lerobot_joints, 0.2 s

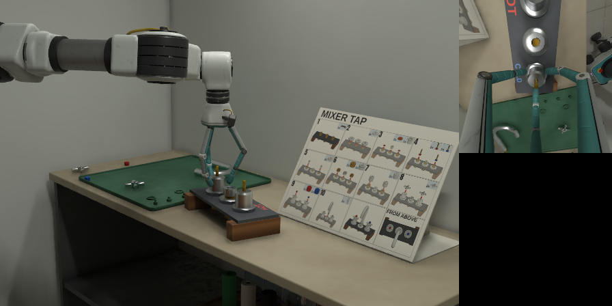R joints 55 93 -62 112 88 -81 -87, 411 -571 87, 0 0 -100, -28 96 0, 46, tips 0 -29 198, 26 15 199, -26 16 199. Torso joints 366. Base. Camera -1182 -1190 571, 91 34 -24, 35 -94 1
{"j1.pos": 54.5, "j2.pos": 92.7, "j3.pos": -62.3, "j4.pos": 111.6, "j5.pos": 87.5, "j6.pos": -80.9, "j7.pos": -86.8, "grip.pos": 26, "thumb_x.pos": 0.0, "thumb_y.pos": -28.6, "thumb_z.pos": 198.5, "index_x.pos": 25.6, "index_y.pos": 15.3, "index_z.pos": 199.1, "middle_x.pos": -25.5, "middle_y.pos": 15.7, "middle_z.pos": 199.3, "t1.pos": 365.7, "forward.pos": 0.0, "left.pos": 0.0, "turn_left.pos": 0.0}

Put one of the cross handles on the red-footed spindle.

{"j1.pos": 54.5, "j2.pos": 92.6, "j3.pos": -62.3, "j4.pos": 111.6, "j5.pos": 87.5, "j6.pos": -80.8, "j7.pos": -86.7, "grip.pos": 29, "thumb_x.pos": 0.0, "thumb_y.pos": -31.3, "thumb_z.pos": 199.5, "index_x.pos": 27.2, "index_y.pos": 16.0, "index_z.pos": 199.1, "middle_x.pos": -27.3, "middle_y.pos": 16.6, "middle_z.pos": 199.2, "t1.pos": 365.7, "forward.pos": 0.1, "left.pos": -0.1, "turn_left.pos": 0.0}
